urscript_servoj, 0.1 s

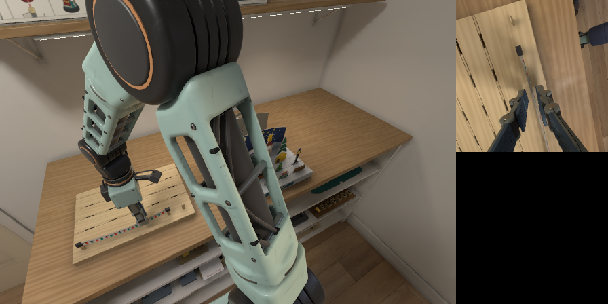R joints -18 21 10 118 -5 41 -59, 402 185 72, 0 0 -100, -100 0 0, 18. Torso joints 344. Base. Head -27 43. Camera -6 97 636, 66 -33 -68, -45 -89 0
servoj([-0.3076, 0.3680, 0.1765, 2.0621, -0.0931, 0.7201, -1.0241])
rq_move(222)
set_torso([0.344])
set_base([0.000, 0.000, 0.0000])
set_head([-0.4686, 0.7458])

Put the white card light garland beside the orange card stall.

servoj([-0.3138, 0.3939, 0.1707, 2.0688, -0.0996, 0.6878, -1.0174])
set_head([-0.4657, 0.7452])
